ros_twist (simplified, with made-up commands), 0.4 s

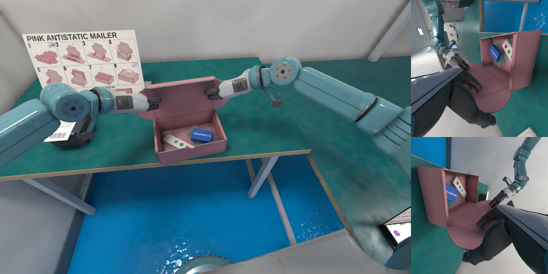R 612 -189 170, 78 13 -62, -16 99 0, 67, tips 15 3 125, 21 84 126, 4 85 125. L 616 65 169, 77 -15 -62, 19 98 1, 66, tips 14 -3 125, 21 -84 126, 4 -83 125. Base. Head -14 52. Camera 145 -19 546, 60 -15 -78, -25 -97 0

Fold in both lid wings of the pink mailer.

right_twist: {linear: {x: -0.026, y: 0.019, z: 0.000}, angular: {x: -0.02, y: -0.01, z: -0.44}}
right_gripper: {position: 0.061}
right_thumb: {thumb_x: -0.001, thumb_y: -0.005, thumb_z: 0.000}
right_index: {index_x: 0.000, index_y: -0.018, index_z: 0.000}
right_middle: {middle_x: 0.001, middle_y: -0.010, middle_z: 0.000}
left_twist: {linear: {x: -0.024, y: -0.015, z: 0.002}, angular: {x: -0.01, y: 0.00, z: 0.44}}
left_gripper: {position: 0.059}
left_thumb: {thumb_x: 0.001, thumb_y: 0.005, thumb_z: 0.000}
left_index: {index_x: 0.000, index_y: 0.016, index_z: 0.000}
left_middle: {middle_x: 0.000, middle_y: 0.016, middle_z: 0.000}
cmd_vel: {linear: {x: 0.000, y: 0.000}, angular: {z: 0.000}}
head: {pan: 0.00, tilt: 0.00}
